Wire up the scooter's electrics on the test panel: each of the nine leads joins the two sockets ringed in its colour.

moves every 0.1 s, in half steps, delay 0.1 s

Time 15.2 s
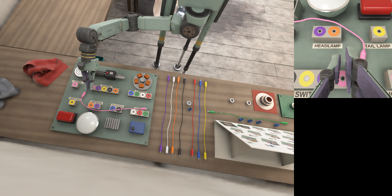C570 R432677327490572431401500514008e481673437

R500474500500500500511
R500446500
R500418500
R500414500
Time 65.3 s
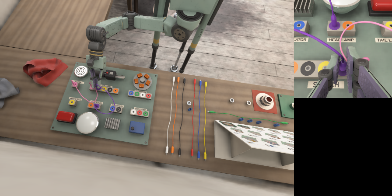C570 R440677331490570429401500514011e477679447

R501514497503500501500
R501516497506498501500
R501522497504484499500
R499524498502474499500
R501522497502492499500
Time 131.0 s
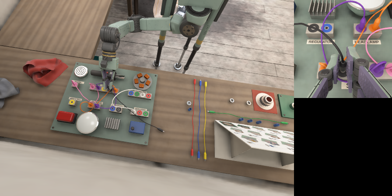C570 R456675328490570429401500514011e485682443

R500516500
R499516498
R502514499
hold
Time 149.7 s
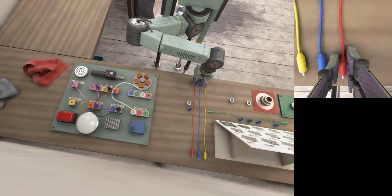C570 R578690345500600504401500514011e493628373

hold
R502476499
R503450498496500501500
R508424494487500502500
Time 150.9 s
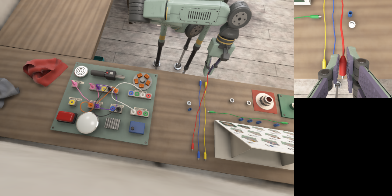C570 R575645337495594466401500514011e496610383

R399454441480500502500
R395468444480500502500
R386482445481502504500
R384500451479502505500e464544581
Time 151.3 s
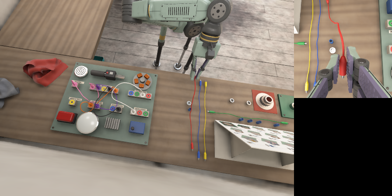C570 R555637325494588453401501513011e488620393

R383516457479500505500e465550590
R382530463479500505500e467572576
R386538465481500504500
R386548465482500503500
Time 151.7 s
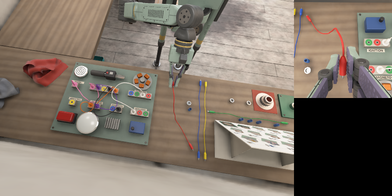C570 R531640317492580441401500514011e480631408

R396554470482500503500
R415568476485502503500
R438582480489502502500
R465592488494500502500
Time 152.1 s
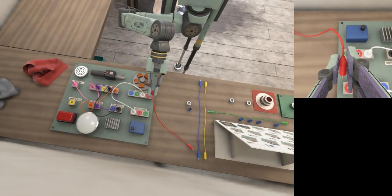C570 R511652311490573433401500514011e477650419

R485594496
R497590499
R501582502
R501566502
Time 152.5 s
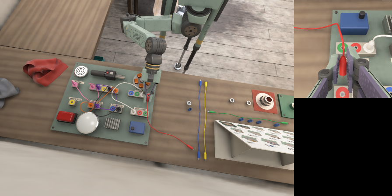C570 R508671310490572431401500514011e478665425

R502550503
R501526504
R501510509
R502496513
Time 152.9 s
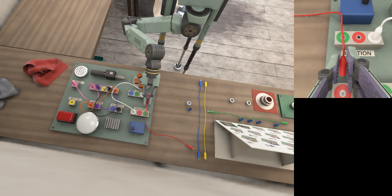C570 R508680311490572431401500514011e479672428

R503492518
R503490518
R503492518
R503494518
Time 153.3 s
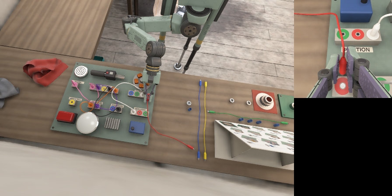C570 R508678314490572431401500514012e480672430

R500498514
R501498509
hold
R501500502500500500500
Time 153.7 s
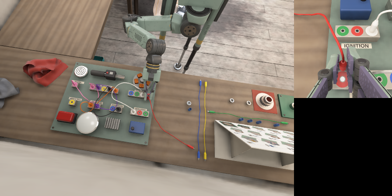C570 R509678316490572431401500514011e480672432

hold
hold
hold
hold
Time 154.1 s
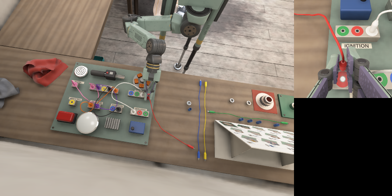C570 R509678316490572431401500514011e480672433

R499490503500500500494
R501482504500500500494
R503482518500500500494
R504490531
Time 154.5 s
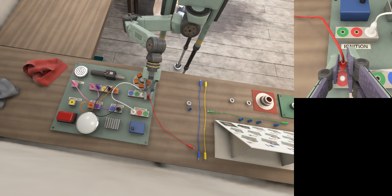C570 R509675317490572431401500514011e480671433

R503498525
R501504509
R500512500
R500516500
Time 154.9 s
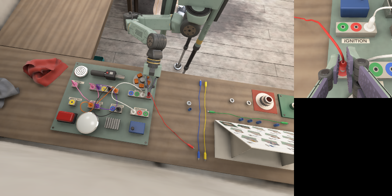C570 R509675321490572431401500514011e481672436

R500518500
R500518500
R499516498
R499514498502500499500
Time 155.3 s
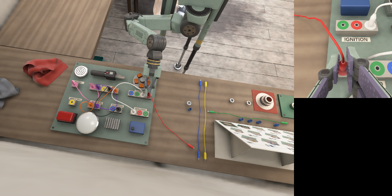C570 R509677321490571430401500514011e481674437

hold
hold
R501516497
R501518497504498502500
R499526496504484502500
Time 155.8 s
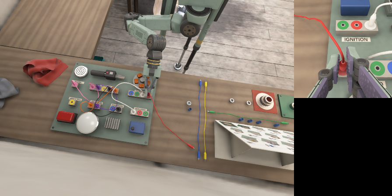C570 R509677321490571430401500514011e482674438

R498532497504476499500
R498528497504494499500
R501524497504520499500
R501522497504536499500
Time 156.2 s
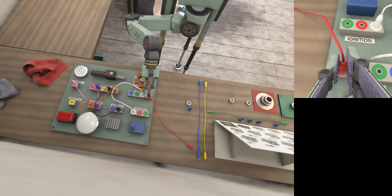C570 R509679321496570429400499505011e483677439

R501522497506534498500
R501520497506508498500
R499516498506482498500
R499506498503480498500
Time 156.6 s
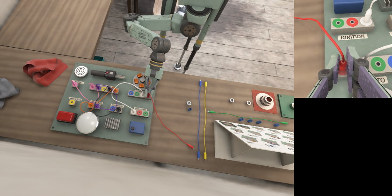C570 R510679321483571431403498523011e481673435

R500496500
R500494500503498501500
hold
hold
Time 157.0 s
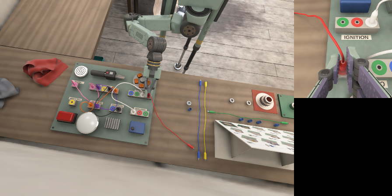C570 R509679321490572431401499514011e481674437

R501496502498500501510
R501500502498500501508
hold
R499500503
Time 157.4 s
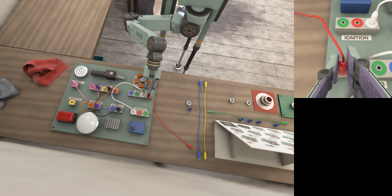C570 R509679321489572431401499514014e481673437

R501486516
R503468532502500499500
R505446543507502495500
R505428543513504494500
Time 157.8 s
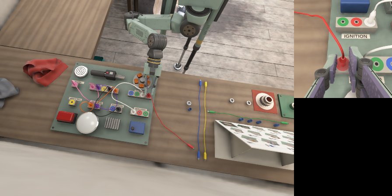C570 R510676324489572431401499514019e481672439

R503410525526508489500
R503400505540512484504
R514398478543524478500
R531410457538536474500
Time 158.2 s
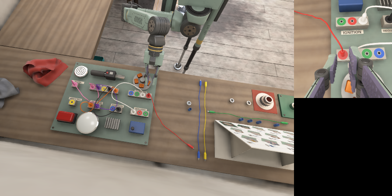C570 R510659330492583445402503519019e478652433

R550440429526548470500
R566472408512558472500
R572492397503564473500
R575498397501564473500
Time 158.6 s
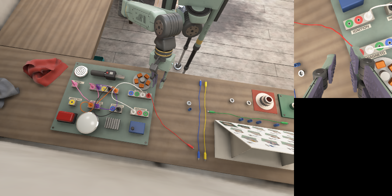C570 R520645317496593464415516551023e481627409

R575502397498564472500
R572502397497564475500e547472399
R574502396499566474500e550498385
R574502396499564474500e555504389
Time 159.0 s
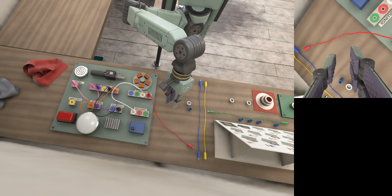C570 R535645296498594467450528582023e490618388

R572504397499564474500e563496401
R574504396500566476500e576484409
R572516399503564476500e582484414
R566532408507562478500
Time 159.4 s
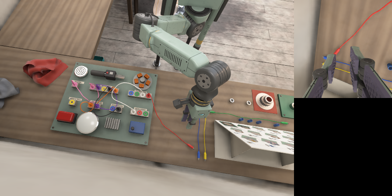C570 R550645274500595468499532595023e504616366

R547560431512554482500
R530586452518542487500
R512604472522532492500
R504606488523522494500
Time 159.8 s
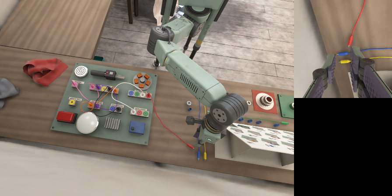C570 R561656259502597478538520590023e519619350

R499600496522518497500
R499590498520516498500
R499572498516512499500
R499552498512510499500
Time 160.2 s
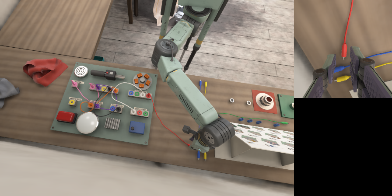C570 R561676258503600493552505586023e523628343

R500526500
hold
hold
hold
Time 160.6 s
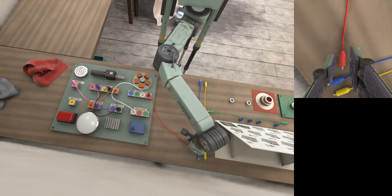C570 R561683257503600498555500583023e525632341

R499514498
R501530497
R501538497
R501532497
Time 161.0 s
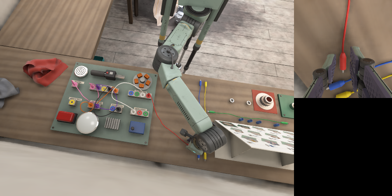C570 R561687257503600498555500583023e524633341

R499520498
hold
hold
R500500500500500500486
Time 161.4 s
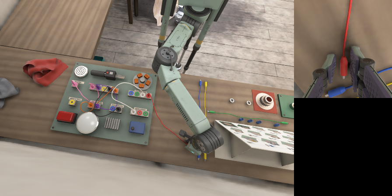C570 R561690257503600498555500583023e524635341

hold
hold
hold
hold
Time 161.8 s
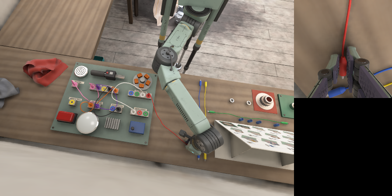C570 R561690257503600498555500583011e524635341

hold
R500476500
R497450502498498501500
R487420506491488501500
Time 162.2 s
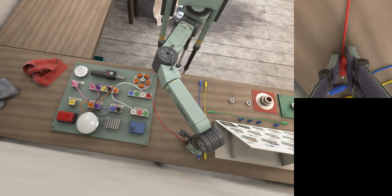C570 R561687257503600498555500583011e524635341

R475406513483474504500
R460394520475460510500
R451390524470448513500
R443394527468444517500e434462573
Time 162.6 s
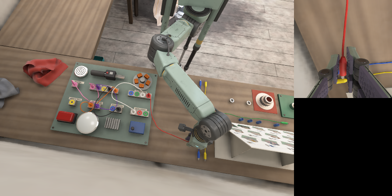C570 R555667260500599484536515592011e518625348

R437404529468442520500e428492569
R425424532469442526500e426504576
R411444537472440529500
R399466543475438534500
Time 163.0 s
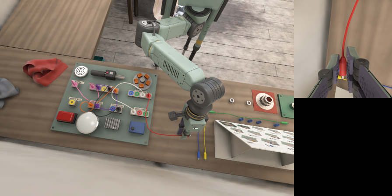C570 R541649266495592461492538592011e504621363

R389484547477438538500
R385498548480440538500
R382502550481442542500
R387510547482444544500
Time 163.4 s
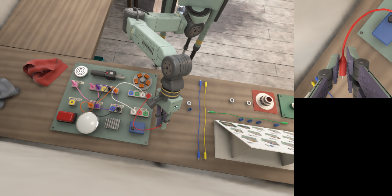C570 R518646276493583444444543571011e489625385

R396522543484444547500
R419548534489448547500
R442570525492452545500
R470586513499460537500
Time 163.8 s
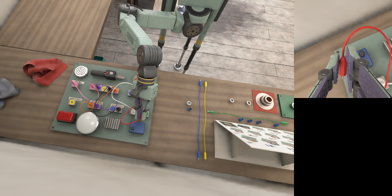C570 R499652285491573433412525539011e480636405

R486592505503466532500
R498590501504474527500
R501584502502478520500
R501566502501488512500
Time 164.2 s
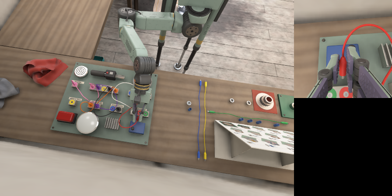C570 R497671286490572431402504518011e478647412

R499550503
R501526504501500502500
R500510507
R502496513
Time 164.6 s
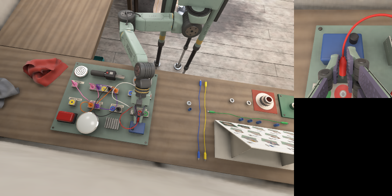C570 R496679286490572431401500514011e477652414

R503492518
R504490519
R503492518
R503496518
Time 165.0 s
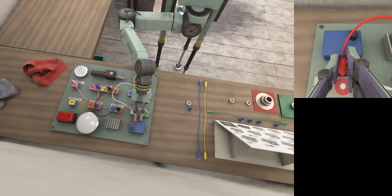C570 R497678290490572431401500514012e477651416

R501496516
hold
hold
hold
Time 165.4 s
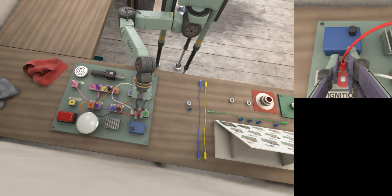C570 R497677292490572431401500514011e477651419

hold
R500490500502500499494
R501482504502500499494
R503482518500498500494
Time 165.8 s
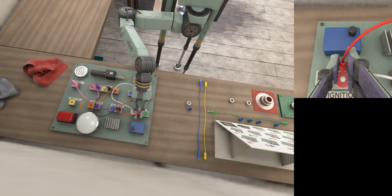C570 R497676292490572432401500514011e477651419

R504490531
R503500525500500500500
R501506512
R500514500
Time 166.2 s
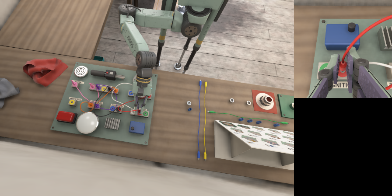C570 R498674297490572431401500514011e477650423

R500516500
R500516500
R500518500
hold
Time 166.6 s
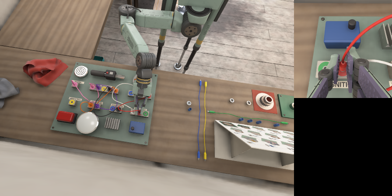C570 R498677297490572431401500514011e477651423

hold
hold
R501514497503500501500
R501518497503498501500
R501524497503484501500
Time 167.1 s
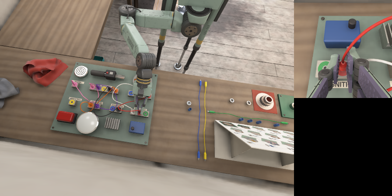C570 R498677297490572431401500514011e477652423

R498530497503476501500
R499524498502494499500
R499524496504520499500
R499524496506536498500
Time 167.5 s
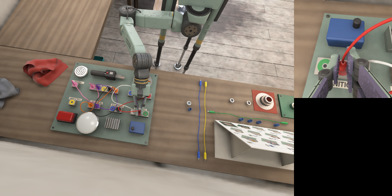C570 R498678297496571430400499505011e477654425

R501524497504534499500
R501522497503508498500
R499520498503484498500
R499510498505480497500
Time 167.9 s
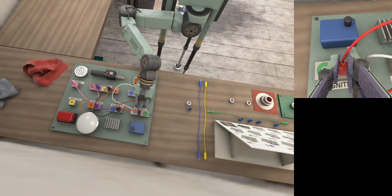C570 R498679296483571432403498523010e477651421

R500500500
R500496500
hold
hold
